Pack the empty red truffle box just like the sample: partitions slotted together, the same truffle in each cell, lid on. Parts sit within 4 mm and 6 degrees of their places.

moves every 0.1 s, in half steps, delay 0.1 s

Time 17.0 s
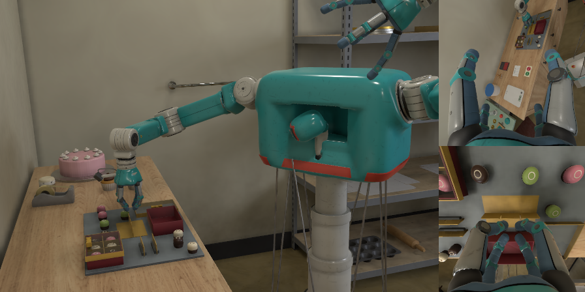C513 R426629597500600500549500587021t500483623i516500623m500517623r484500623e453576663 L560508468425559531538499593126t500573623i573500623m500427623r427500623e639531479

hold
hold
hold
R502494502
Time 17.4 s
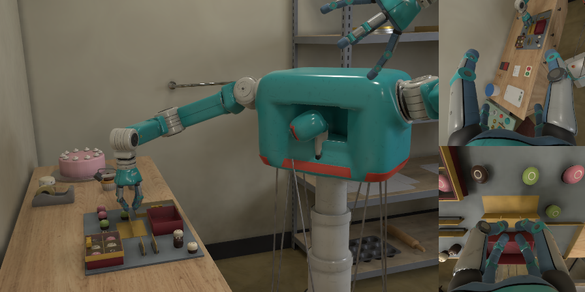C513 R426629597500600500549500587021t500483623i516500623m500517623r484500623e453576664 L560508468425559531538499593126t500573623i573500623m500427623r427500623e639531479

hold
hold
hold
R500510500
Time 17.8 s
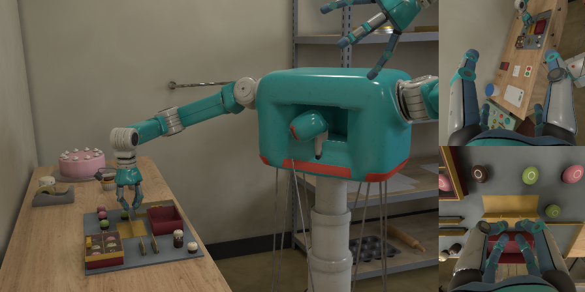C513 R426629597500600500549500587021t500483623i516500623m500517623r484500623e453576664 L560508468425559531538499593126t500573623i573500623m500427623r427500623e639531479

R500526498500498500500
R502542498
R502548500t500505500i497500500m500496500r503500500
R500542500i496500500r504500500
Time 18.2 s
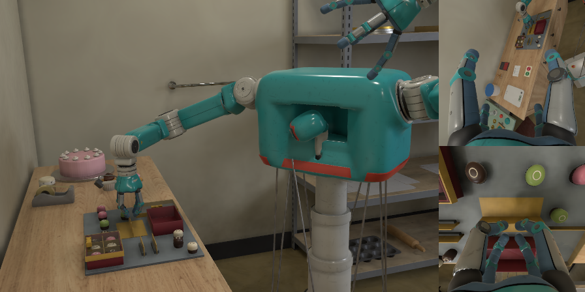C513 R426637596500600500548500588020t500483623i516500623m500516623r484500623e454580662 L560508468425559531538499593126t500573623i573500623m500427623r427500623e639531479

R502530502t500505500m500495500
R502512502t500505500i496500500m500495500r504500500
Rt500505500i496500500m500495500r504500500
Rt500505500i496500500m500495500r504500500
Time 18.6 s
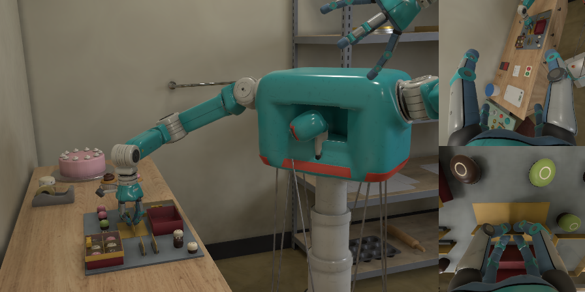C513 R426641596500600500548500588008t500490623i512500623m500511623r488500623e455582662 L560508468425559531538499593126t500573623i573500623m500427623r427500623e639531479

Rt500506500i495500500m500495500r505500500
R500498500t500501500i495500500r505500500
Rt500500499i495500500m500500499r500500499
Rt500504498i497500498m500495497r504500498
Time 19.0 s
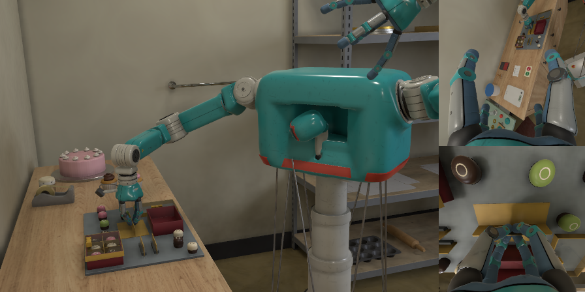C513 R426641596500600500548500588004t500492624i509500624m500509624r491500624e455582662 L560508468425559531538499593126t500573623i573500623m500427623r427500623e639531479

Rt500509496i493500495m500490495r508500495
R500498500t500512494i488500492m500485492r513500493
R500498500i487500492m500485492r514500492
Rt500511494
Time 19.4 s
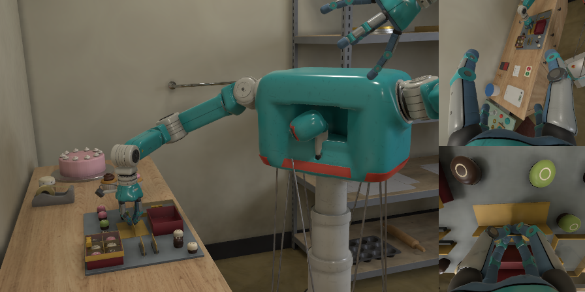C513 R426642596500600500548500588001t500493624i508500623m500507623r492500623e455582662 L560508468425559531538499593126t500573623i573500623m500427623r427500623e639531479

hold
hold
R502480500
R502460500
